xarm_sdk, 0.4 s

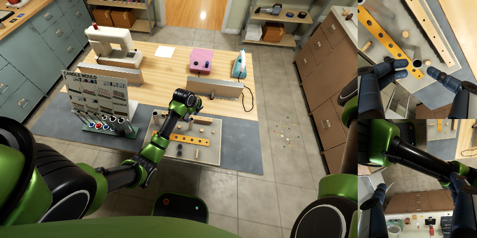R 234 -344 1587, 0 0 -100, 100 0 0, 126, tips 0 -75 146, 12 74 147, -12 74 147. L 573 24 1017, -1 1 -100, 74 -68 -2, 34, tips 0 26 130, 12 -24 131, -12 -25 131. Base. Head 10 59. Camera 102 11 1769, 51 9 -86, 18 -98 0
right.set_servo_cartesian([233.8, -343.6, 1587.0, -179.8, 0.0, 90.0])
right.set_gripper_position(850)
right.move_thumb(0.0, -74.8, 145.6)
right.move_index(11.5, 73.6, 146.7)
right.move_middle(-11.5, 73.6, 146.7)
left.set_servo_cartesian([573.1, 23.5, 1017.2, -178.9, -0.1, 47.4])
left.set_gripper_position(227)
left.move_thumb(0.0, 26.1, 129.7)
left.move_index(11.5, -24.4, 130.9)
left.move_middle(-11.5, -24.8, 130.7)
base.move(0.0, 0.0, 0.0)
head.move(10.4, 58.8)

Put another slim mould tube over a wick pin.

right.set_servo_cartesian([233.9, -343.6, 1586.9, -179.8, 0.1, 89.9])
left.set_servo_cartesian([570.5, 20.1, 976.2, -178.9, -0.1, 47.4])
left.set_gripper_position(187)
left.move_thumb(0.0, 24.0, 130.2)
left.move_index(11.5, -21.9, 130.4)
left.move_middle(-11.5, -23.2, 131.3)
base.move(-0.1, 0.0, 0.0)
